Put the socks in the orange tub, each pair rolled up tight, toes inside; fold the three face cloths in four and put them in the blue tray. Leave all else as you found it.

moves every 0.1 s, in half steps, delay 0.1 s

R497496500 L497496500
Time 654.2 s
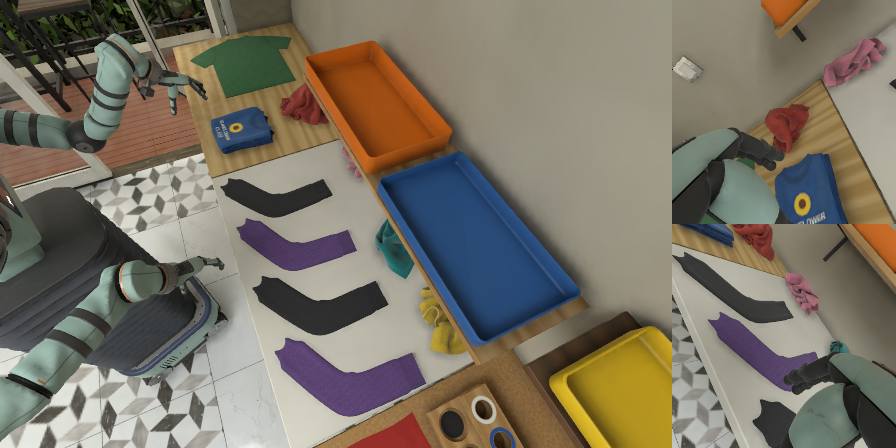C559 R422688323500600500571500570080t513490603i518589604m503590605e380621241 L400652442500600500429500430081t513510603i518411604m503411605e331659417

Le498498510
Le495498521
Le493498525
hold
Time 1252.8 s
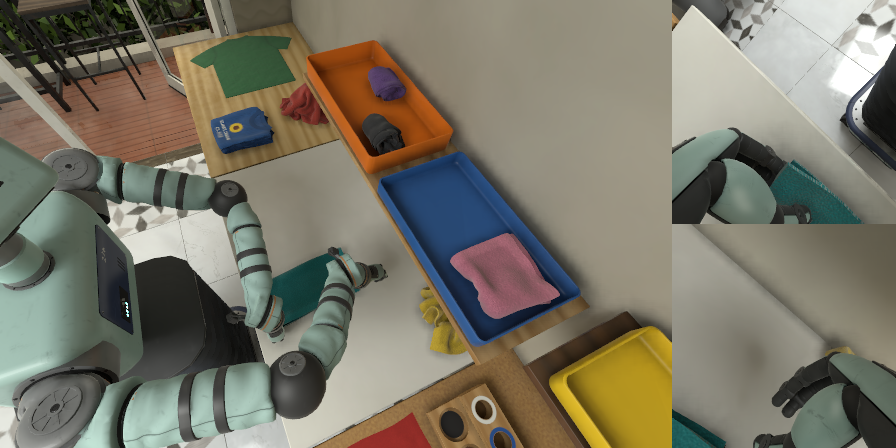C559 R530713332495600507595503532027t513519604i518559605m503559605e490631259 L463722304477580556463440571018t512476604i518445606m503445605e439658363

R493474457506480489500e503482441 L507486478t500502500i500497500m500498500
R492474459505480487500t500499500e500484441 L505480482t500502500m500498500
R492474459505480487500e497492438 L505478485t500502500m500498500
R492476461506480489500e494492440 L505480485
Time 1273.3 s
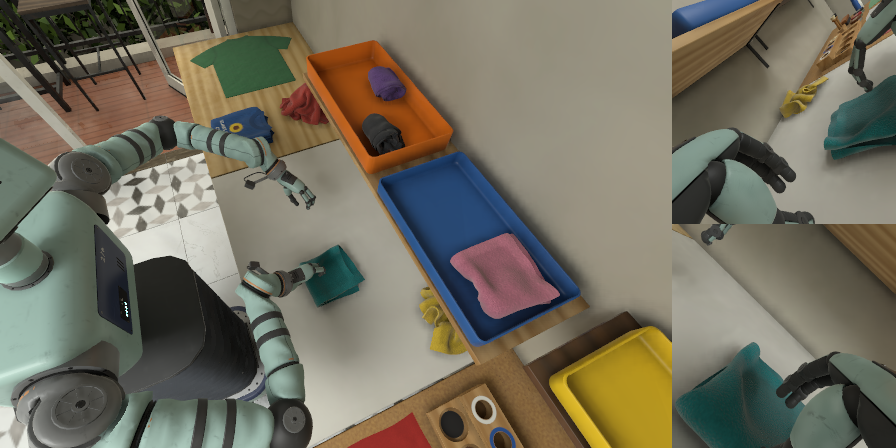C559 R487712333518596519587475543049t513508604i518571605m504570605e484663245 L481699387521596483410526535029t512481604i518440606m503440605e381663424

R497526497
R497522497501502499500
R499518499i500499500
R499518499
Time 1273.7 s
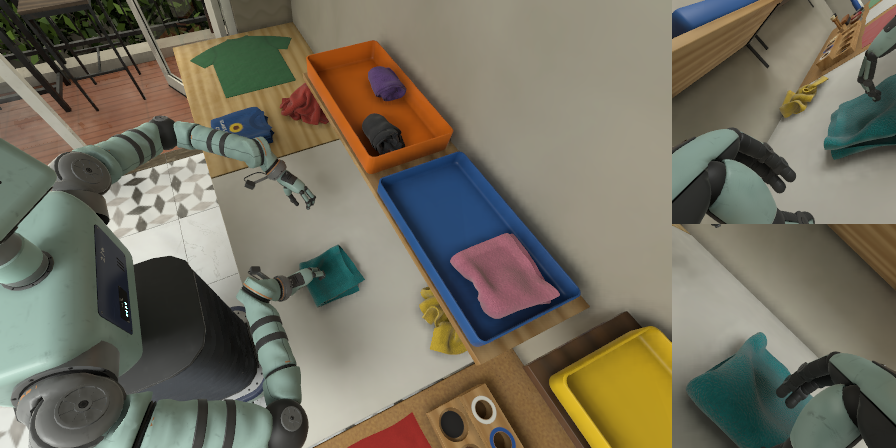C559 R487718333521596520587472541049t513508604i518571605m504570605e482667245 L481699387521596483410526535029t512481604i518440606m503440605e381663424

R499518499t500501500e500502506
R500516500
R500514500t500503500i500497500m500497500
R501508499t500506500m500498500
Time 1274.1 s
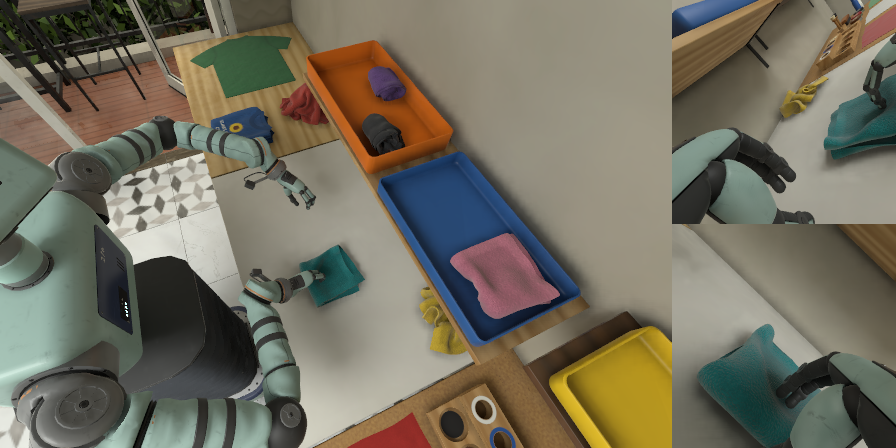C559 R487723333521596520587472541049t513509604i518570605m504570605e481668246 L481699387521596483410526535029t512481604i518440606m503440605e381663424

R503502500t500502500i500498500m500498500
R506502500t500502500i500498500
R506502500501500499500t500508499i500494499m500496499
R507502502503500494500t501515498i499490499m500494499
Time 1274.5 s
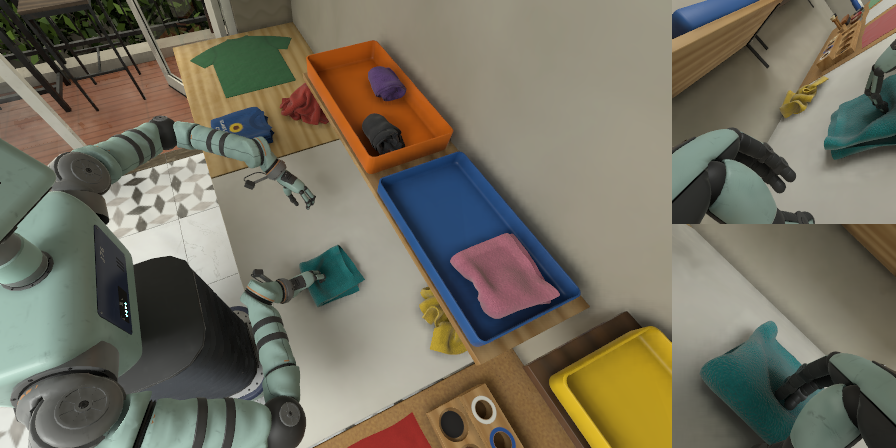C559 R488724334521596520587472541043t513512604i518567605m504568605e481669246 L481698387521596483410526535029t512481604i518440606m503440605e381663424

R504500502503500492500t501516497i499489498m500494499
R503498500505500490500t501519496i499486498m500492499
R501498499505500490500t501515496i500488497m500492499
R501498499505500490500t501512497i500490498m500492499
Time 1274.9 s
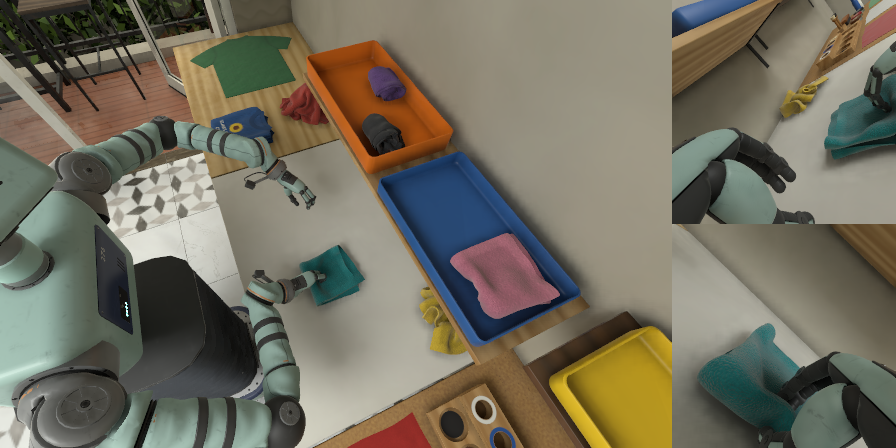C559 R490724334526594522585467540018t514528602i517557604m504561604e480670246 L481699387521596483410526535029t512481604i518440606m503440605e381663424

R503500500505500490500t501510497i500490497m500493499
R503500500506500489500m500494499
R501500499508500488500t501510497i500489497m500494499
R501502499506500486500e496508504
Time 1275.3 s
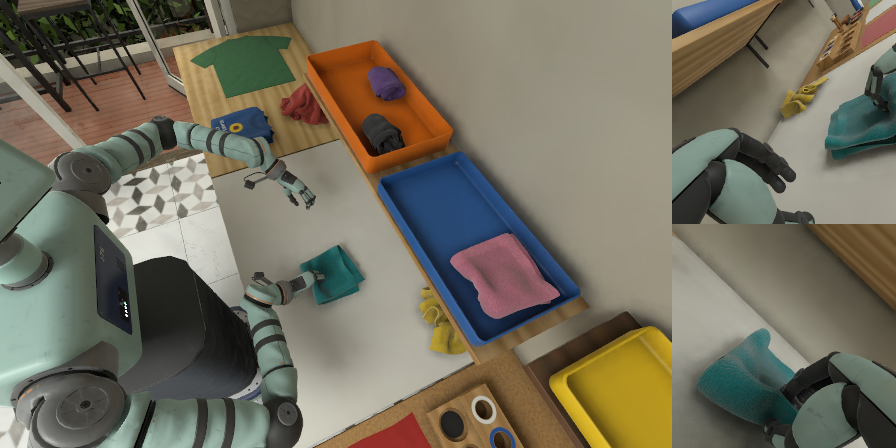C559 R490724335533591526582459539008t514533601i517553604m504555604e479672246 L481699387521596483410526535029t512481604i518440606m503440605e381663424

R501502499506500486500t501510496i500489497m500494499
R501502501508500485500t501511496i499488497
R500502500506500486500i499488496m500494498
R501500499503500492500m500494498
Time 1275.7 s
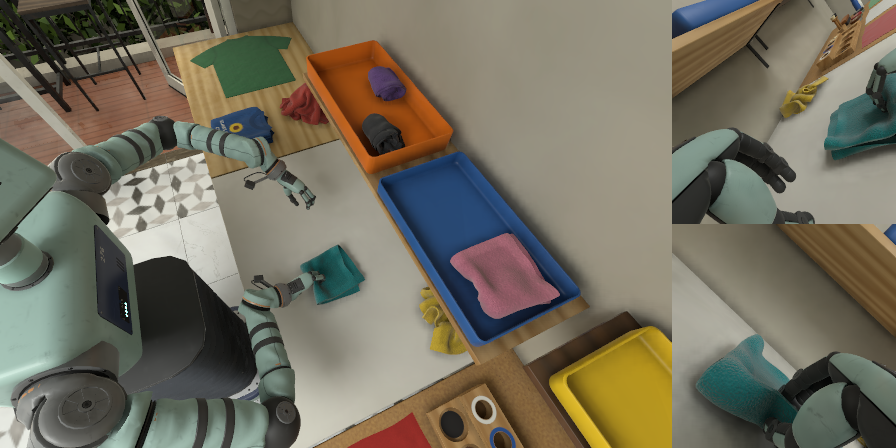C559 R491724335543585530577448537007t514533601i518552604m504553605e477674246 L481699387521596483410526535029t512481604i518440606m503440605e381663424

R501500499t501510496i500489496
Rt501508497i500490497
Rt501506499i500492498m500496499
Rt500507498i500491497
R501498499t501513496i499487496m500494498
R501496499t501514494i499486495m500493497
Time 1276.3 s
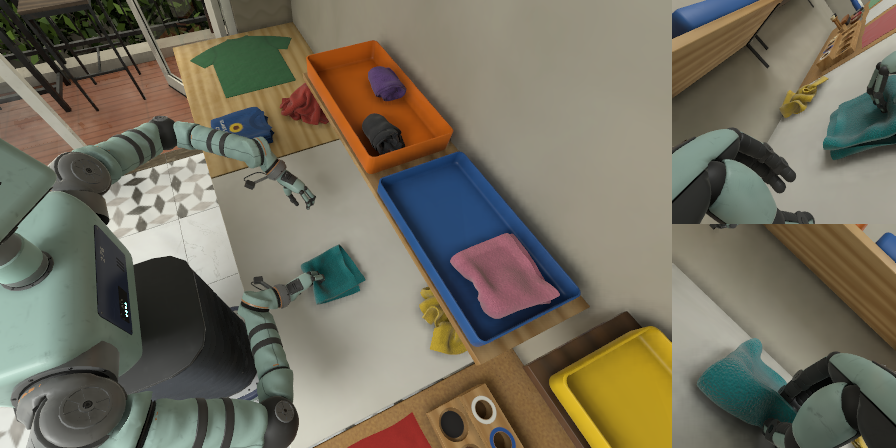C559 R491724335546583531575445536007t514533602i518552605m504552605e477675246 L481699387521596483410526535029t512481604i518440606m503440605e381663424

R501496499
R501496499t502514494i500486495m500493497
R501496499
hold
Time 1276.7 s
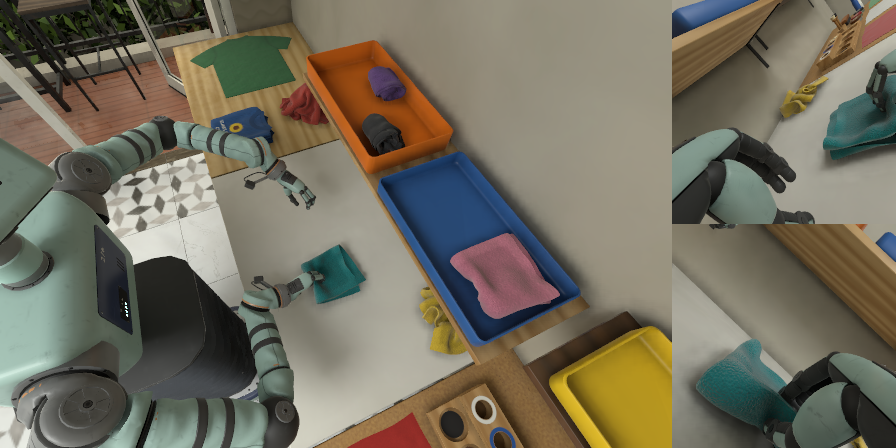C559 R492724335546583531575445536006t513533602i517551605m504551605e477675246 L481699387521596483410526535029t512481604i518440606m503440605e381663424

Rt501515494
hold
Ri499486495
Rm500493498
R501496499501500499500
R501486499503500497500
R504474499502500496500t501516493
R504468499502500496500i499486494m500493497e508486500
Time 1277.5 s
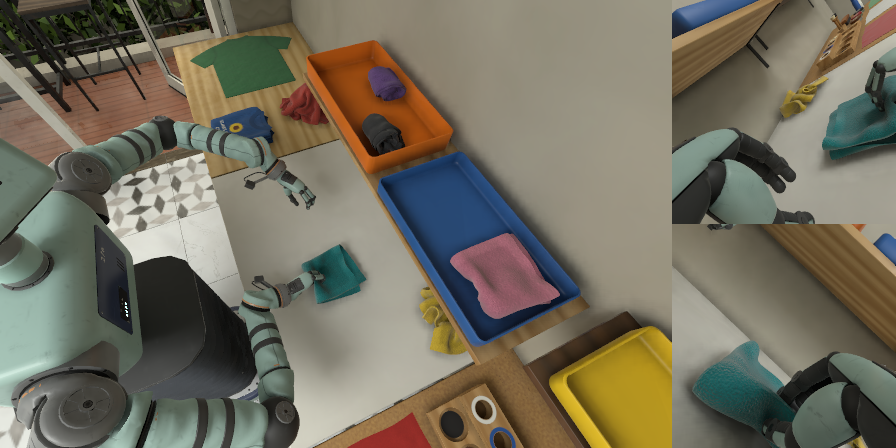C559 R492722335547583532575444535005t514533603i518551605m503550605e477675246 L481699387521596483410526535029t512481604i518440606m503440605e381663424

R504466499503500494500e510486502
R506466500503500494500e507488499
R506464500503500494500e506490497
R507456499505502493500e509486498
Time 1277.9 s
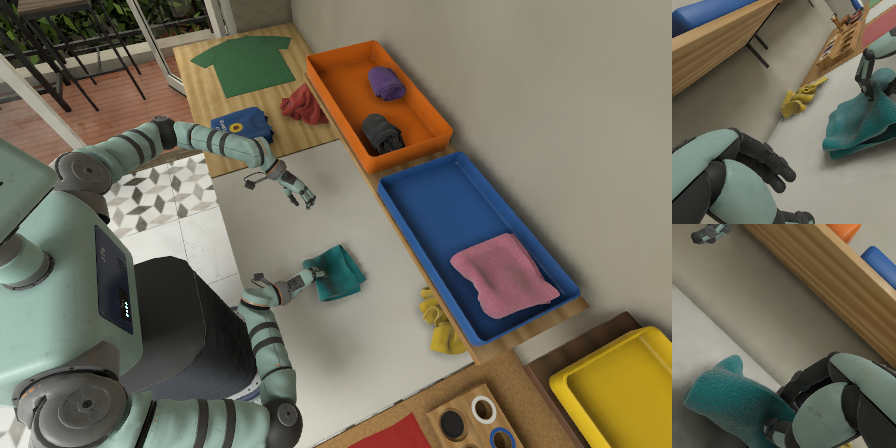C559 R494716336549580533573441535004t514533603i518550605m503550605e479672245 L481699387521596483410526535029t512481604i518440606m503440605e381663424

R507448499503502492500
R509446498502500493500
R509446498503500492500
R509446498503502492500e510478499
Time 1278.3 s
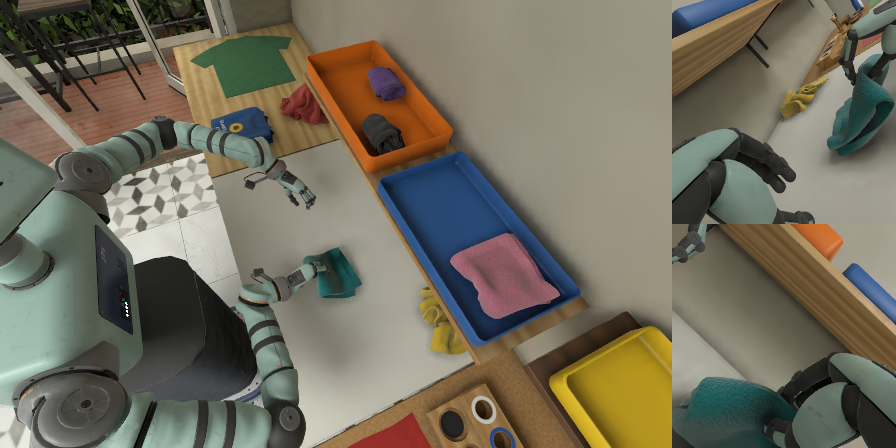C559 R496706336553577534570437533004t514533602i518551605m503550605e481669244 L481699387521596483410526535029t512481604i518440606m503440605e381663424

R510444499503502492500
R509444498503500492500
R509446495502502493500
R507444493502502493500e511478498
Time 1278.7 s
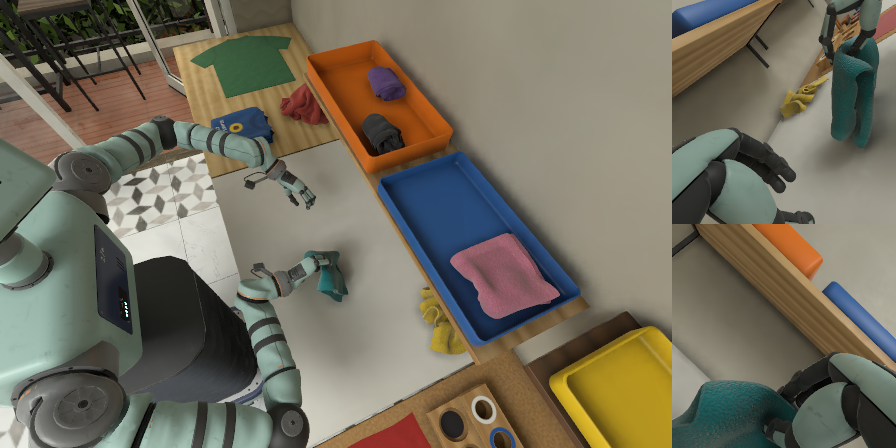C559 R498694336558573536566432531004t514533602i518551605m503550605e483665243 L481699387521596483410526535029t512481604i518440606m503440605e381663424

R506444495503500492500e511476498
R509446495503502492500e509478498
R507448496503502492500
R502468496
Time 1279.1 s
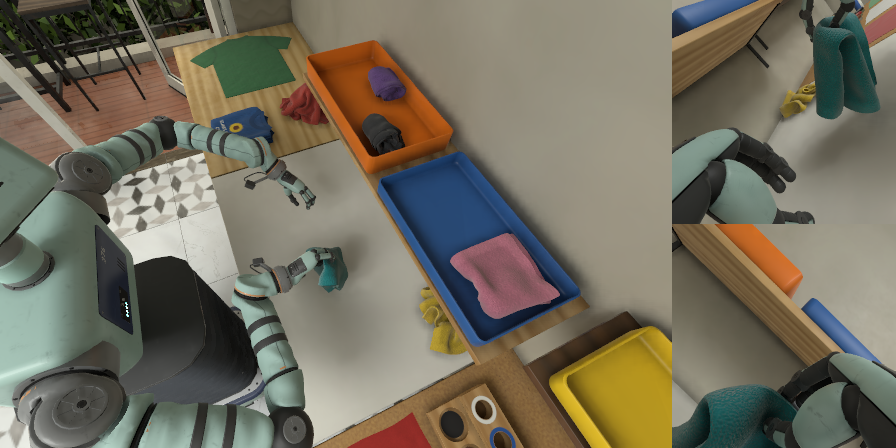C559 R500682335562570536563428529004t514534602i518551605m503550605e485660242 L481699387521596483410526535029t512481604i518440606m503440605e381663424

R500488497
hold
hold
hold
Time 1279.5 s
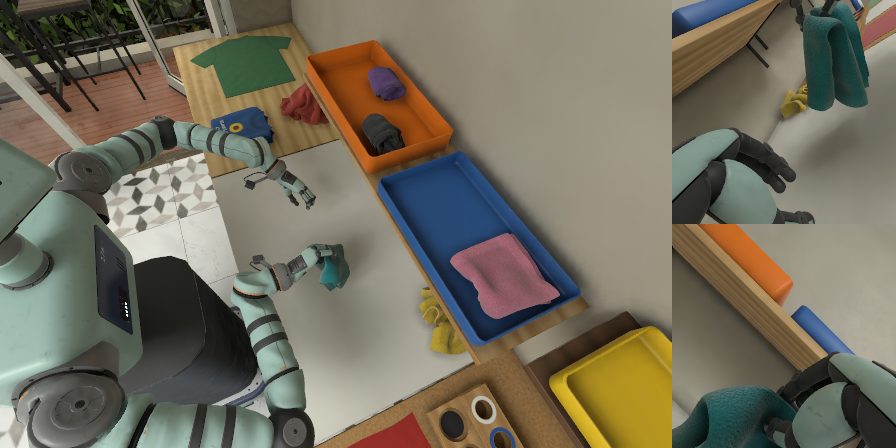C559 R501678335564568536562427529004t514534602i518551605m503550605e485659242 L481699387521596483410526535029t512481604i518440606m503440605e381663424

hold
hold
hold
hold
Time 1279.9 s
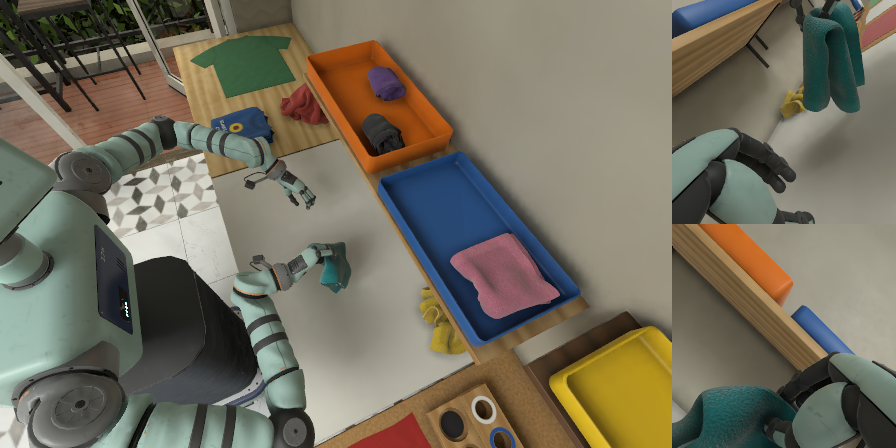C559 R501678335564568536562427529004t514534602i518551605m503550605e485659242 L481699387521596483410526535029t512481604i518440606m503440605e381663424

hold
hold
hold
hold
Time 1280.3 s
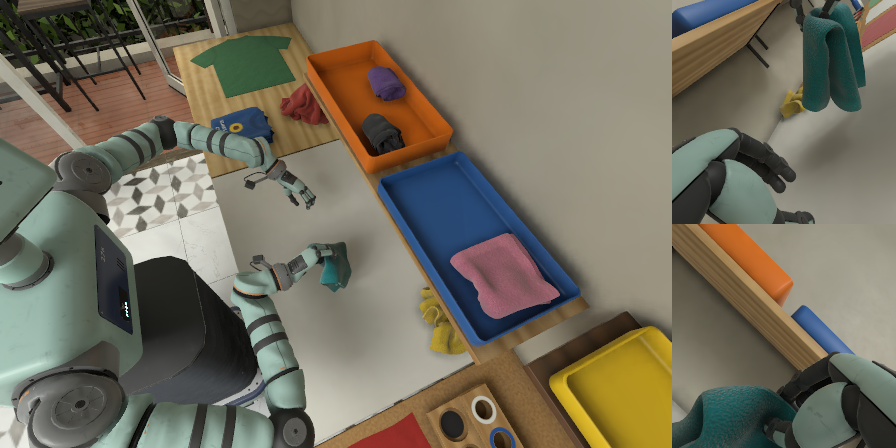C559 R501679335564568536562427529004t514534602i518551605m503550605e485659242 L481699387521596483410526535029t512481604i518440606m503440605e381663424

hold
hold
hold
hold
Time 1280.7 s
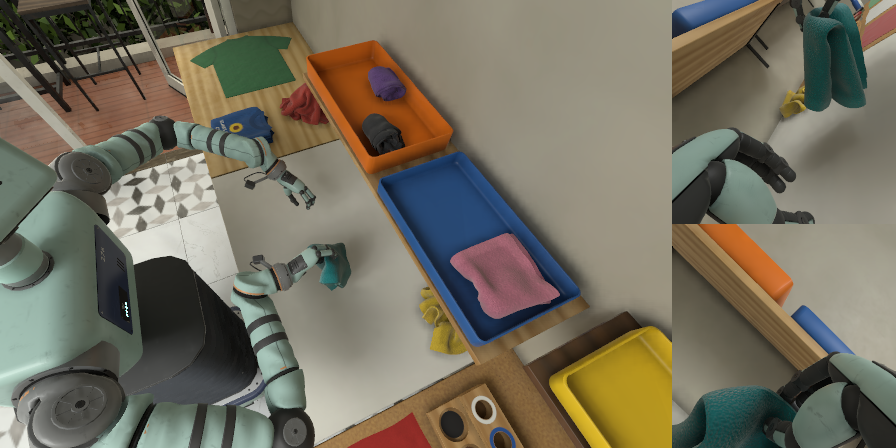C559 R501679335564568536562427529004t514534602i518551605m503550605e485659242 L481699387521596483410526535029t512481604i518440606m503440605e381663424

hold
hold
hold
hold
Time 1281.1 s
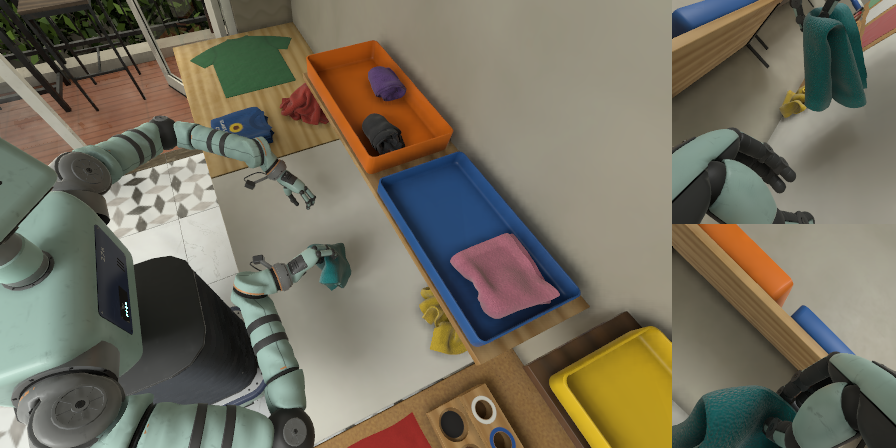C559 R501679335564568536562427529004t514534602i518551605m503550605e485659242 L481699387521596483410526535029t512481604i518440606m503440605e381663424

hold
hold
hold
hold
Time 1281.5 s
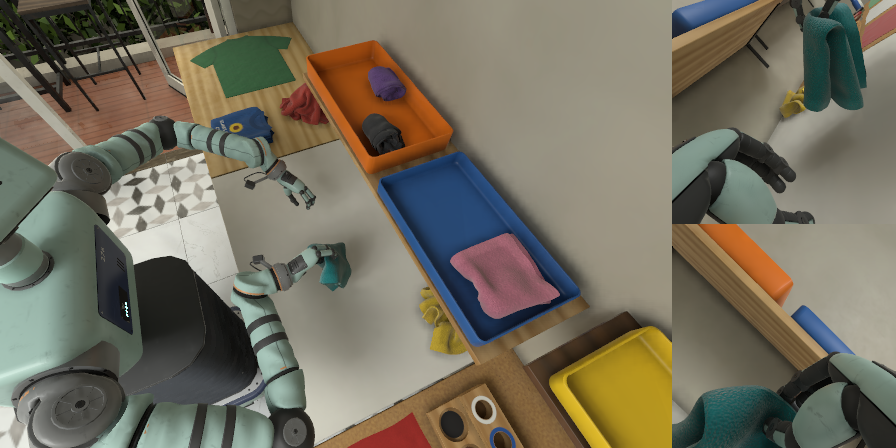C559 R501679335564568536562427529004t514534602i518551605m503550605e485659242 L481699387521596483410526535029t512481604i518440606m503440605e381663424

hold
hold
hold
hold
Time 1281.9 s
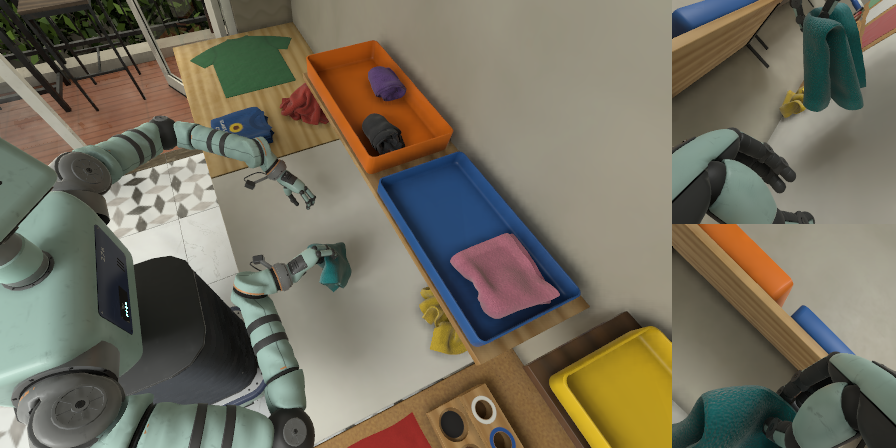C559 R501679335564568536562427529004t514534602i518551605m503550605e485659242 L481699387521596483410526535029t512481604i518440606m503440605e381663424

hold
hold
hold
hold
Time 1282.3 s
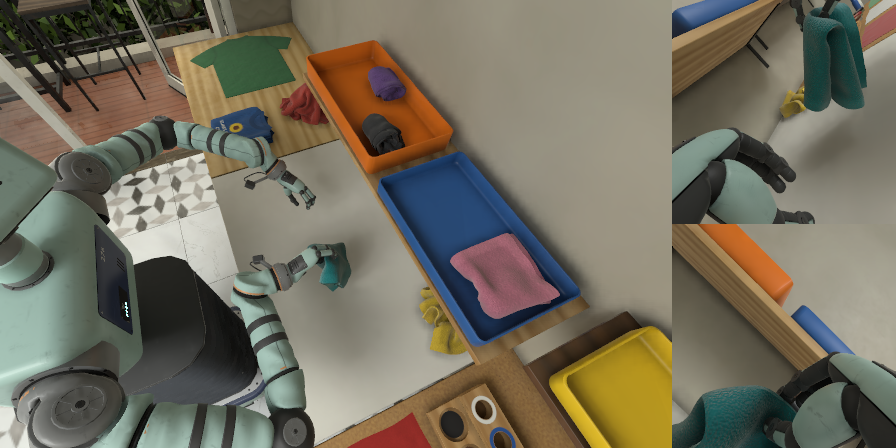C559 R501679335564568536562427529004t514534602i518551605m503550605e485659242 L481699387521596483410526535029t512481604i518440606m503440605e381663424

hold
hold
hold
hold
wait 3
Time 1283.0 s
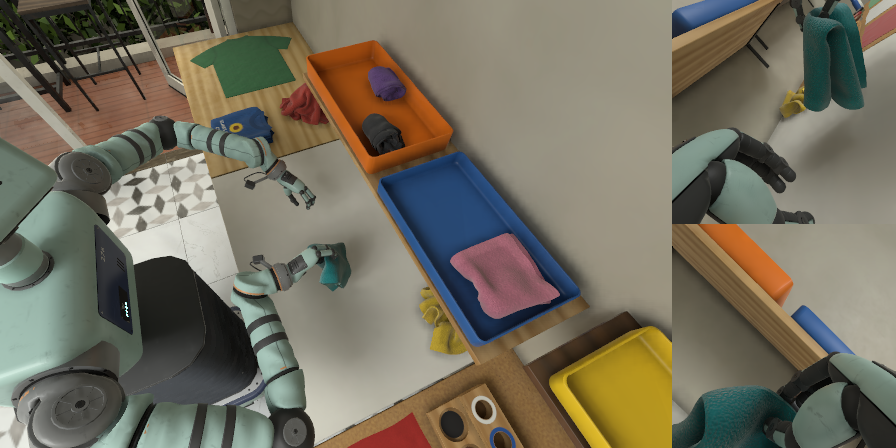C559 R501679335564568536562427529004t514534602i518551605m503550605e485659242 L481699387521596483410526535029t512481604i518440606m503440605e381663424

R497492497
R500464494502500496500
R503434492502502493500e510472496
R505422490502502493500e511464498
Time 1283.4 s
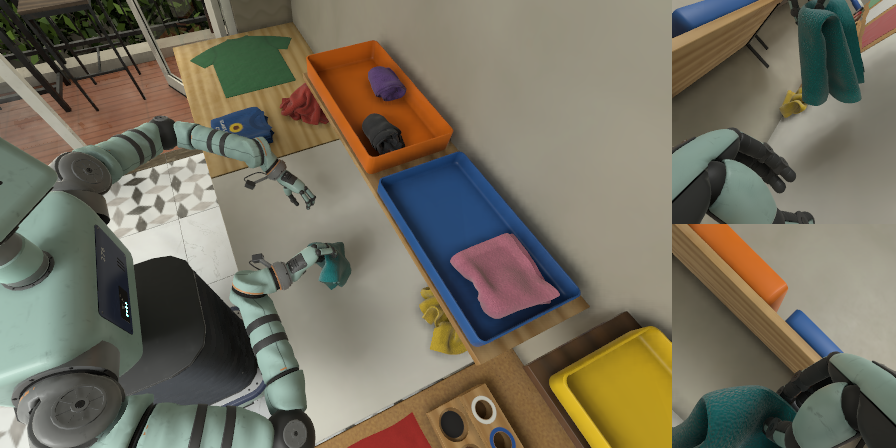C559 R501674334565567536561426528004t514534602i518551605m503550605e485658241 L481699387521596483410526535029t512481604i518440606m503440605e381663424

R506420489500502492500e510466496
R503420489502502490500e509466498
R503420489503502492500e509464498
R506422489503504492500e509464498
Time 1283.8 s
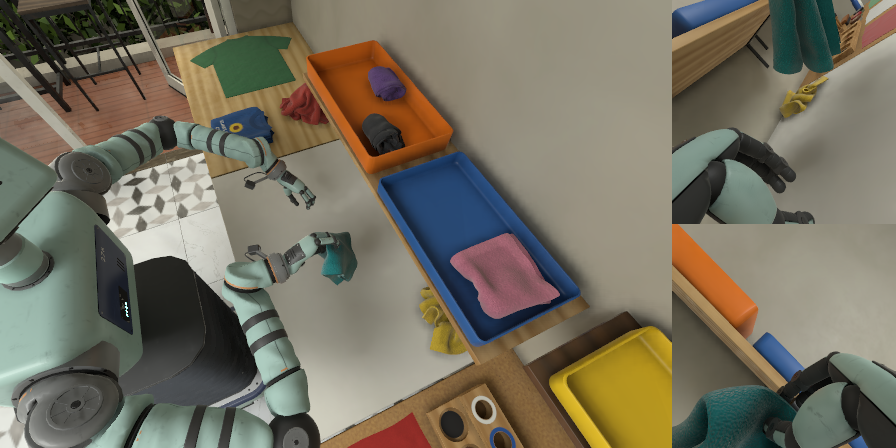C559 R503656332569563536557422527004t514534602i518551605m503550605e488650241 L481699387521596483410526535029t512481604i518440606m503440605e381663424

R505422490503502492500e507464499
R505420490502502493500e507462499
R505422490502502493500e506462500
R506424492503502492500e504460499
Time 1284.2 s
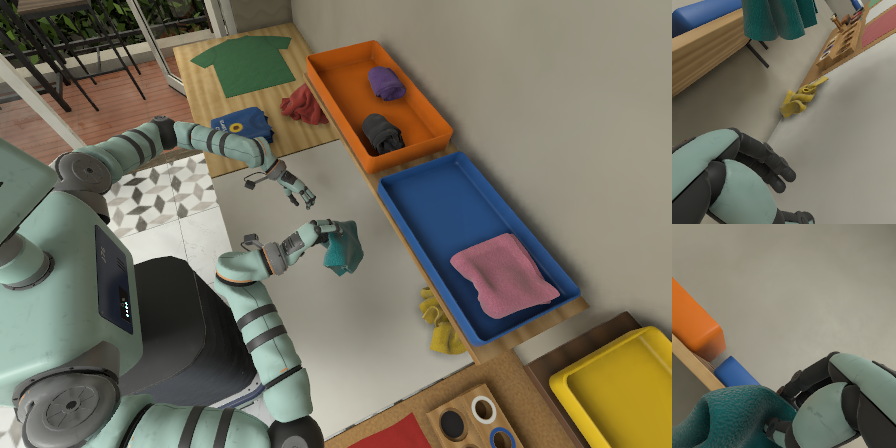C559 R505640330573559535553419525004t514534602i518551605m503550605e489642240 L481699387521596483410526535029t512481604i518440606m503440605e381663424

R509424495503502492500e503458497
R510426496503500492500e502460496
R510428496505500493500e502460493
R512428495503500494500
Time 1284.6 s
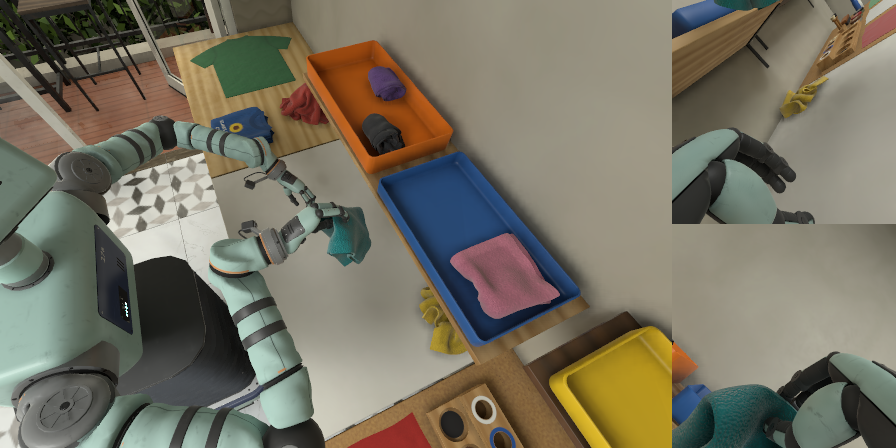C559 R507624329576554536549416523004t514534602i518551605m503550605e490633240 L481699387521596483410526535029t512481604i518440606m503440605e381663424

R512426495503500494500
R510428496503500492500
R513430496503500492500e496460496
R524442503505500493500
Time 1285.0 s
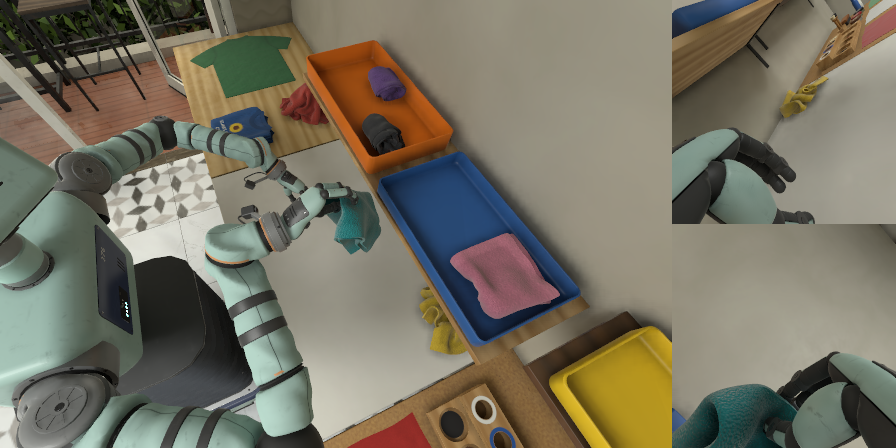C559 R510608329579549537545413521004t514534602i518551605m503550605e490625239 L481699387521596483410526535029t512481604i518440606m503440605e381663424

R536454507505500493500
R545462511503500494500
R546462512503500494500
R543462512503500492500
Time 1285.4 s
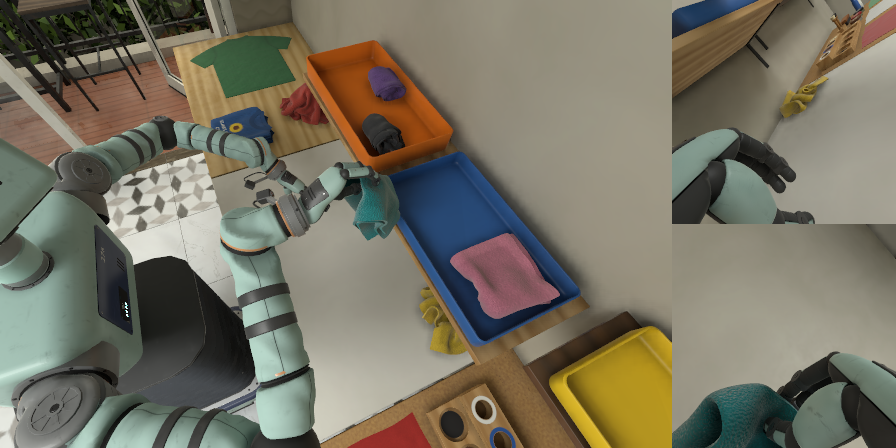C559 R519599331580546538542411519004t514534602i518551605m503550605e489619239 L481699387521596483410526535029t512481604i518440606m503440605e381663424

R543464512503500492500e498484507
R550478514503500494500e499490511
R557490518e501496516
R561498520502498496500
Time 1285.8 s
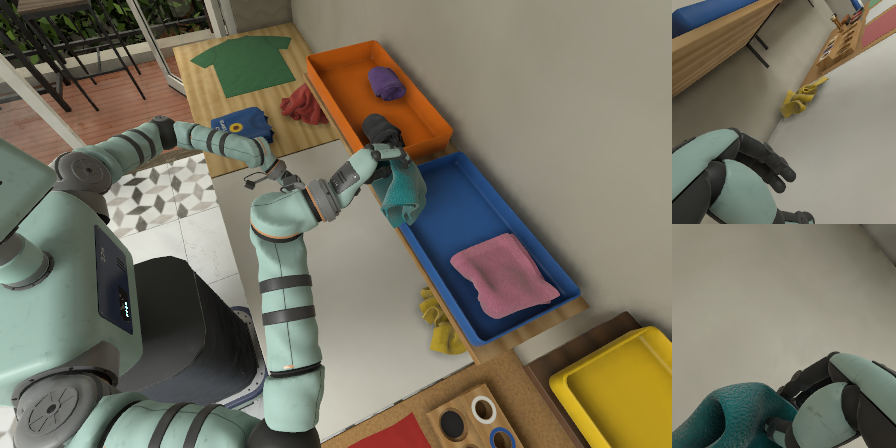C559 R530593335582542538538409517004t514534602i518551605m503550605e489616241 L481699387521596483410526535029t512481604i518440606m503440605e381663424

R561498523503498494500
R561500523
R560498521502500496500
R560498521e500498535
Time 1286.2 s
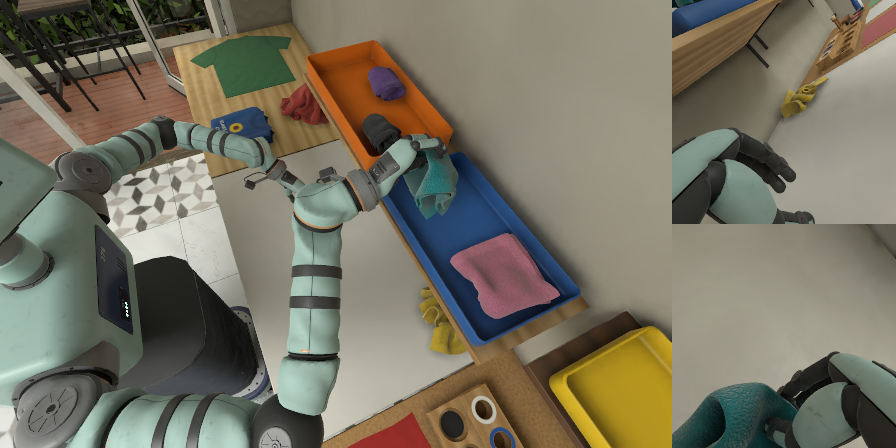C559 R545593340583539539536408517004t514534602i518551605m503550605e489617246 L481699387521596483410526535029t512481604i518440606m503440605e381663424

R559500520503500497500e498496537
R550504519504500496500
R542510516
R539514516502500496500
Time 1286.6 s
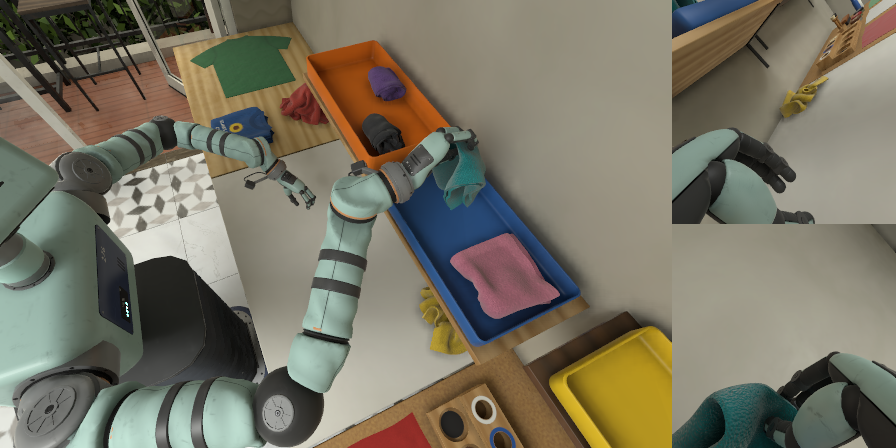C559 R557594345584537540533407515004t514534602i518551605m503550605e489617253 L481699387521596483410526535029t512481604i518440606m503440605e381663425

R538514514502500496500
R538516514502500496500
R536514516
R526516511
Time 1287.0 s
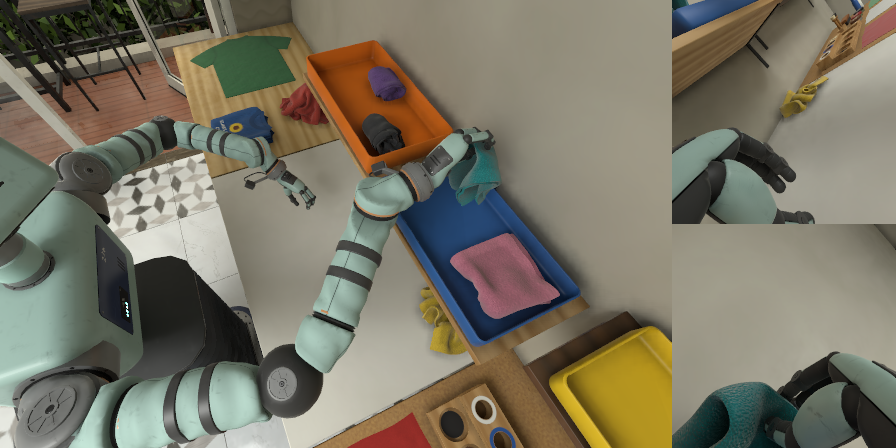C559 R567598349585534540531406515004t514534602i518551605m503550605e489619261 L481699387521596483410526535029t512481604i518440606m503440605e381663425

R515518505501500499500
R513520502
R513522502
R513520502
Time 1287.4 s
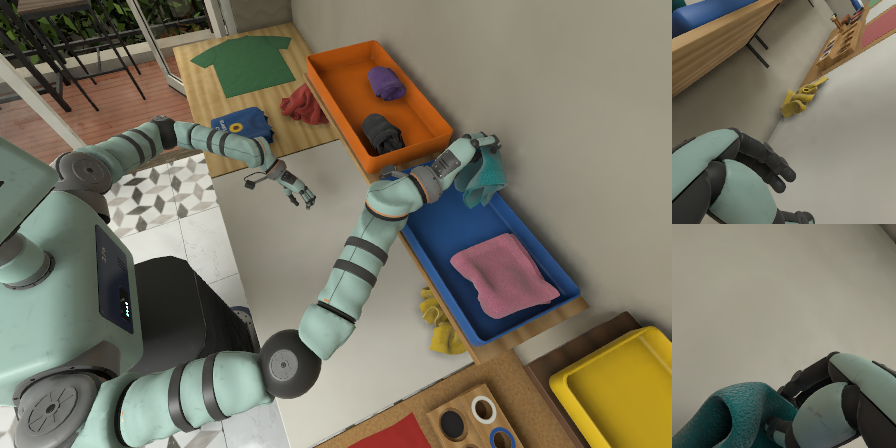C559 R571603351585534540531406514004t514534602i518551605m503550605e488622266 L481699387521596483410526535029t512481604i518440606m503440605e381663425

R510518502
R506510500
Re495496507
hold
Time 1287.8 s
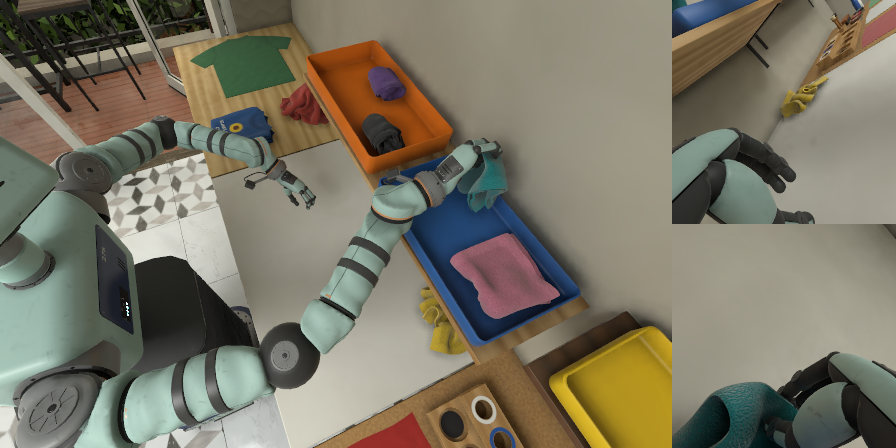C559 R574607352585534540531406514004t514534602i518551605m503550605e487624270 L481699387521596483410526535029t512481604i518440606m503440605e381663425

hold
hold
hold
hold
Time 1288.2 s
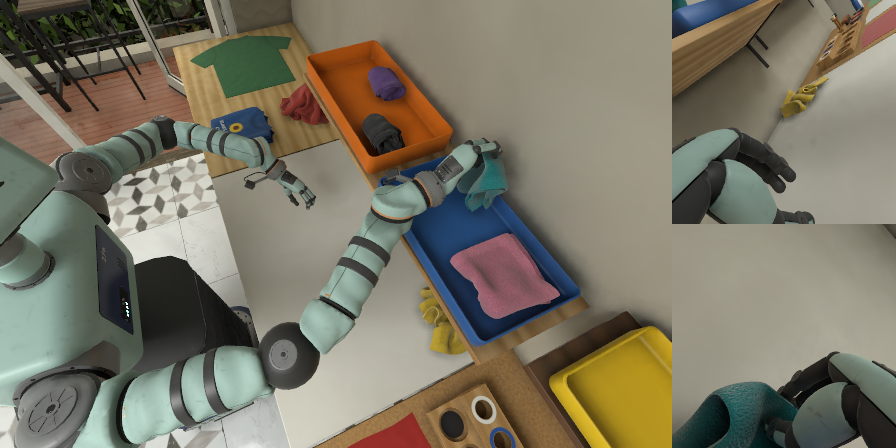C559 R573607352585534540531406514004t514534602i518551605m503550605e487623269 L481699387521596483410526535029t512481604i518440606m503440605e381663425

hold
R490506495500502503500
R486518494497502506500
R486522494497502506500
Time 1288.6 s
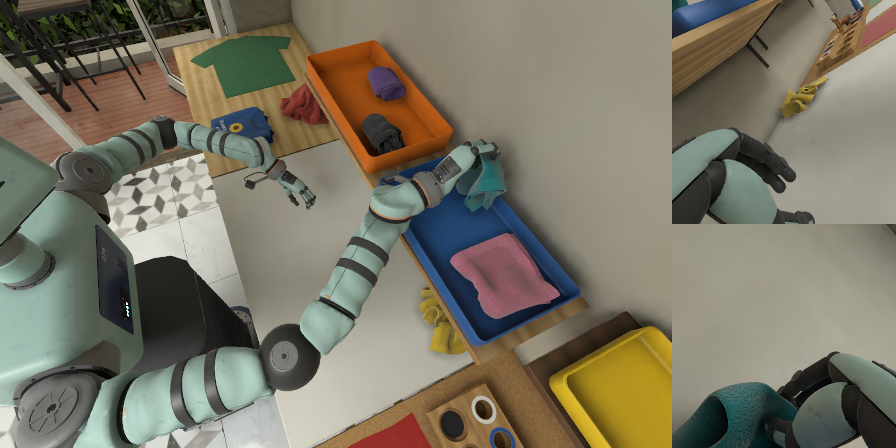C559 R573608352585536539532407515004t514534602i518551605m503550605e488624269 L481699387521596483410526535029t512481604i518440606m503440605e381663425

R485520492497502506500
R481520491495500510500
R475518488495498513500
R474516486495498513500
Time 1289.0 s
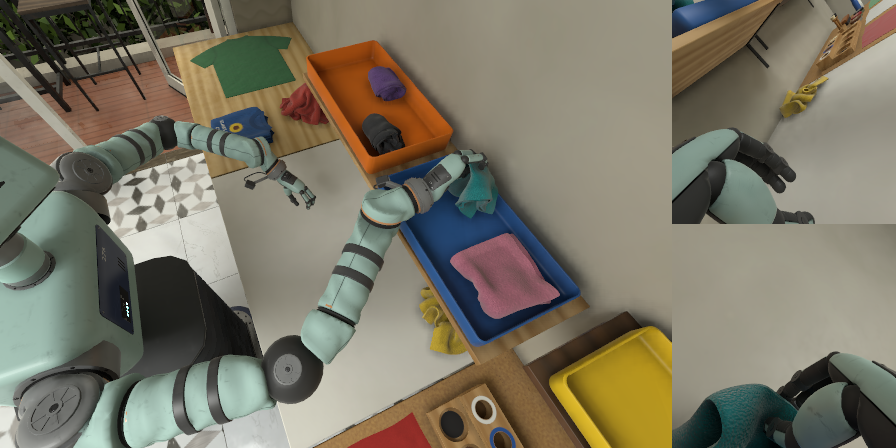C559 R569614351582542538538409517004t514534602i518551605m503550605e489626265 L481699387521596483410526535029t512481604i518440606m503440605e381663425

R474518486495498513500
R478516488495498513500
R481512488497500514500
R481510491495500515500
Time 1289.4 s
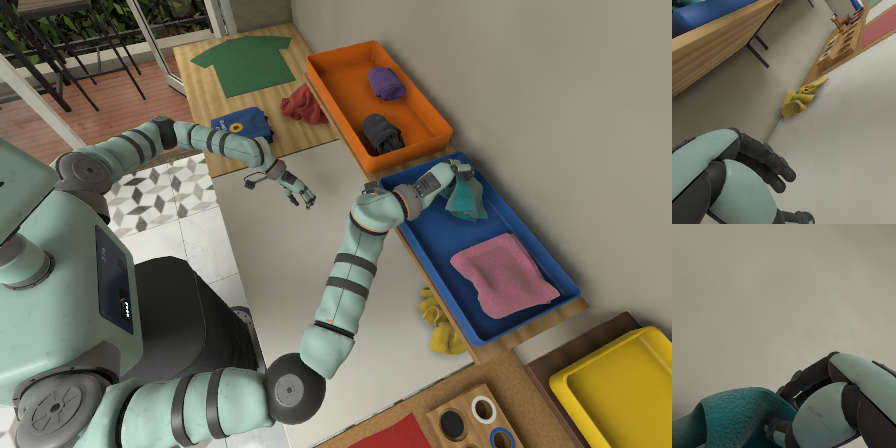C559 R564618348578551537547414521004t514534602i518551605m503550605e490626259 L481699387521596483410526535029t512481604i518440606m503440605e381663425

R481510491494500514500e500486492
R481510491494500514500
R481512491495500515500
R482516489493500520500
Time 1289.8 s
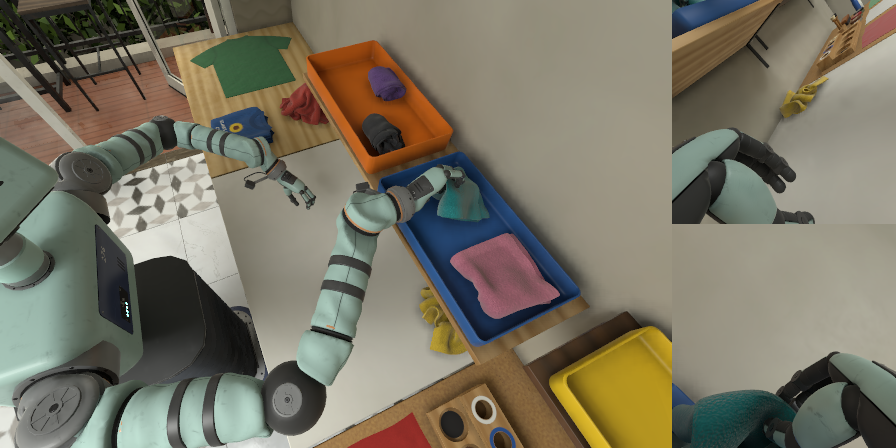C559 R560622347571561535556421524004t514533602i518551605m503549605e490624256 L481699387521596483410526535029t512481604i518440606m503440605e381663424

R482520489490498522500
R481522491492498524500
R481520491493498522500
R488510492494500514500
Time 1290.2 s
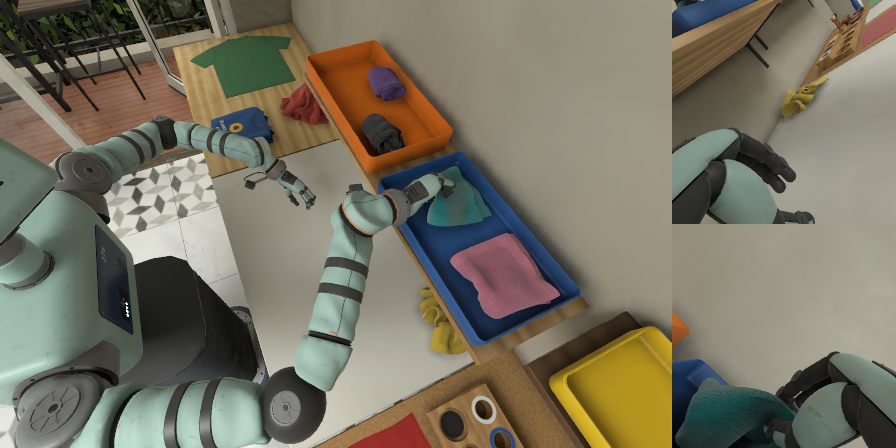C559 R556627345560574532568432529004t513533603i518550605m503549605e490622254 L481699387521596483410526535029t512481604i518440606m503440605e381663424

Rt502517493
hold
hold
hold
R497504497498500507500i499486495
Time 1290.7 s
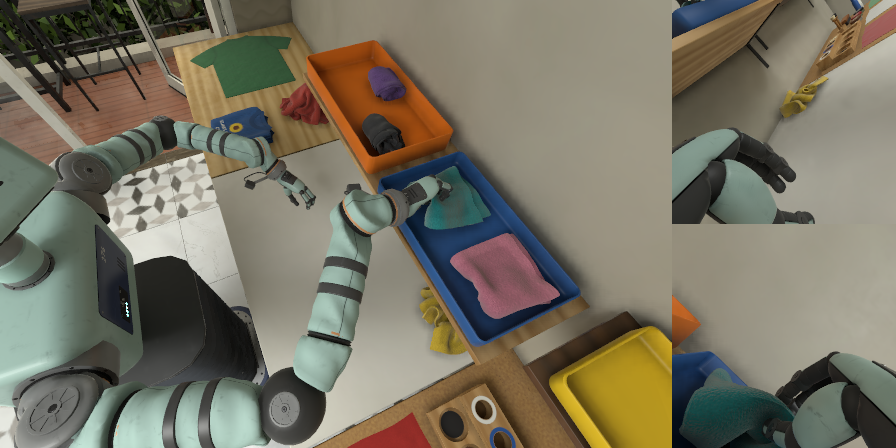C559 R555629345557577530570436530004t514533603i518550605m503549605e490622254 L481699387521596483410526535029t512481604i518440606m503440605e381663424

R497510497497500514500
R496512496495498515500
R494514497495498515500
R494514497495500515500m501494497
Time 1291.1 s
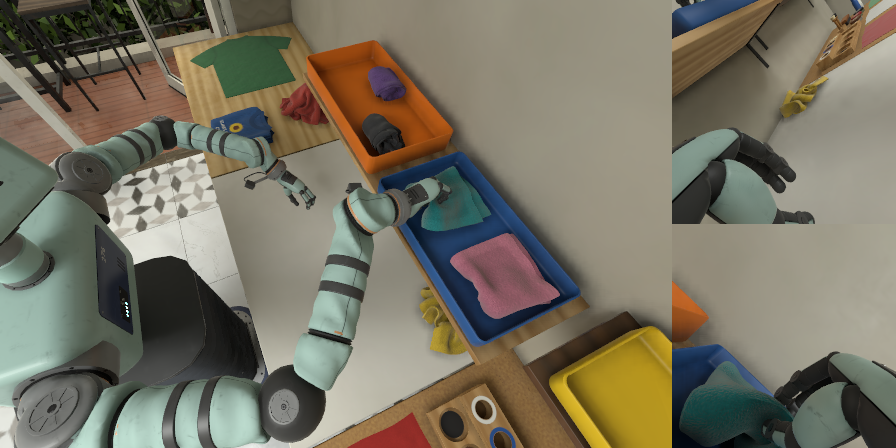C559 R555631345550582528575442532004t514532603i519549605m503549605e490621254 L481699387521596483410526535029t512481604i518440606m503440605e381663424

R497514497494500517500
R501512499494500514500
R503510500495500513500e498492521
R504510502495500513500e496492522
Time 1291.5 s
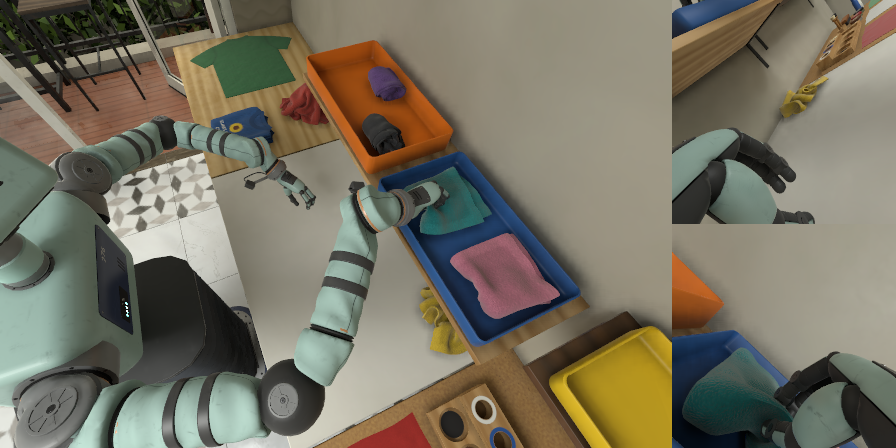C559 R554635344540588525581453535004t514532603i519549605m504548604e490620257 L481699387521596483410526535029t512481604i518440606m503440605e381663424

R507510502495500513500
R507512502495500513500
R504512502494500511500t501519492
R503506500495500507500
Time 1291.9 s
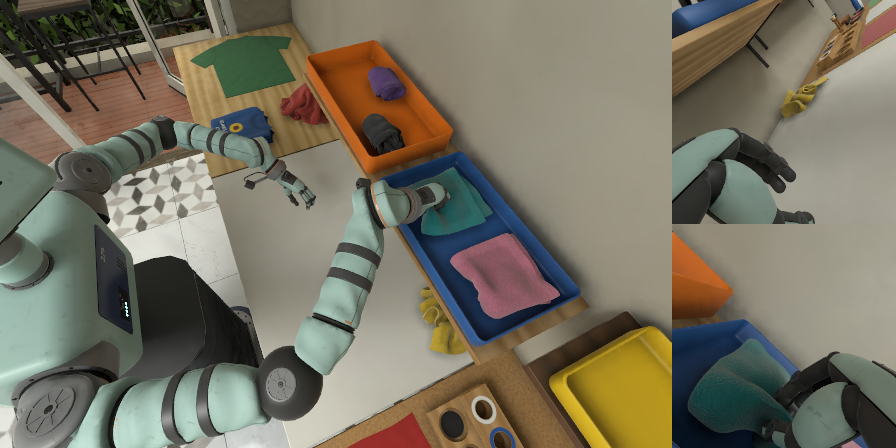C559 R556638345532592521585462536004t514531604i519548605m504548604e489619261 L481699387521596483410526535029t512481604i518440606m503440605e381663424

hold
hold
hold
R497502497t501517493i498489495m500495498
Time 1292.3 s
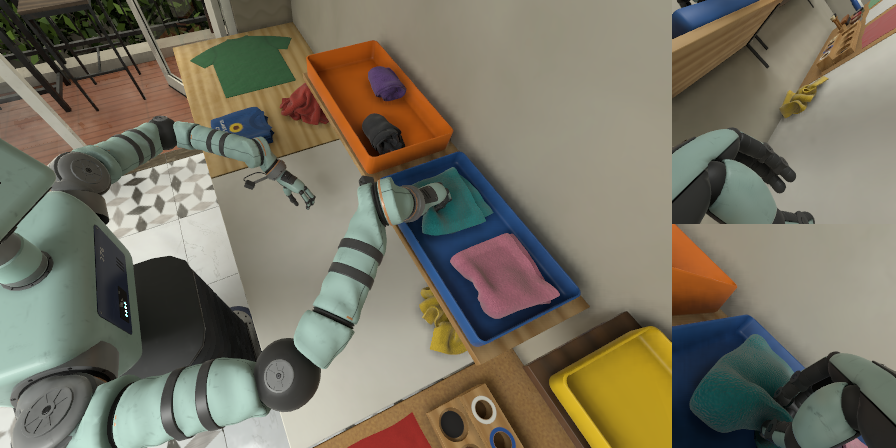C559 R556639345529594520586466537004t514531604i519548605m504548604e488619263 L481699387521596483410526535029t512481604i518440606m503440605e381663424

R494502497t500508497i498495498m500499500
R494500497500500503500t499497500i499503500m500505501
R495498494t499495501i499504501
R495498494t499491501i500508501m500508501
